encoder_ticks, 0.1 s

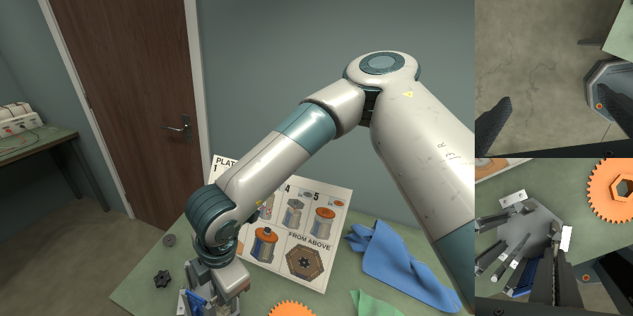R joints 111 8 -109 133 -85 64 0, 352 13 132, 0 0 -100, -86 -51 0, 4. L joints 153 80 -120 111 -68 116 -147, 401 521 372, 0 0 -100, 0 -100 0, 128. Torso joints 678. Base. Camera 143 -4 624, 84 -7 -54, -8 -100 0
3310,2137,803,3562,1078,2780,2049,4,3786,2958,679,3311,1269,3364,378,128,678,0,0,2048

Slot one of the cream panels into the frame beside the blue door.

3309,2137,802,3561,1078,2781,2048,20,3786,2958,679,3310,1270,3364,377,128,677,0,0,2048
